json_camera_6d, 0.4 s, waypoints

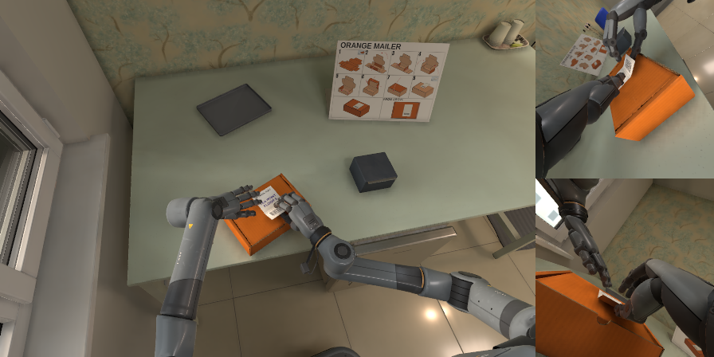R 42 95 931, -51 -15 85, -34 -87 -35, 23, tips 17 26 124, 25 65 125, 6 65 124, -14 65 121. L -115 116 952, -5 37 93, -83 50 -25, 28, tips 58 -103 74, 33 -142 96, 6 -153 101, -22 -144 97. Base. Camera 1938, 2 -55 -84
{"right": {"position": [0.042, 0.095, 0.931], "rotation": [-0.792, 0.470, -0.390, -0.343, -0.870, -0.353], "gripper": 0.023, "thumb": [0.017, 0.026, 0.124], "index": [0.025, 0.065, 0.125], "middle": [0.006, 0.065, 0.124], "ring": [-0.014, 0.065, 0.121]}, "left": {"position": [-0.115, 0.116, 0.952], "rotation": [0.558, 0.781, -0.282, -0.828, 0.503, -0.247], "gripper": 0.028, "thumb": [0.058, -0.103, 0.074], "index": [0.033, -0.142, 0.096], "middle": [0.006, -0.153, 0.101], "ring": [-0.022, -0.144, 0.097]}, "base": [0.000, 0.000, 0.000]}

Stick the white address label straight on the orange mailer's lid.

{"right": {"position": [0.043, 0.095, 0.932], "rotation": [-0.792, 0.470, -0.390, -0.343, -0.871, -0.352], "gripper": 0.023, "thumb": [0.016, 0.026, 0.124], "index": [0.025, 0.066, 0.125], "middle": [0.006, 0.065, 0.124], "ring": [-0.014, 0.065, 0.121]}, "left": {"position": [-0.090, 0.112, 0.971], "rotation": [0.546, 0.787, -0.288, -0.837, 0.492, -0.240], "gripper": 0.028, "thumb": [0.058, -0.103, 0.074], "index": [0.033, -0.142, 0.096], "middle": [0.006, -0.153, 0.102], "ring": [-0.022, -0.144, 0.097]}, "base": [0.000, 0.000, 0.000]}
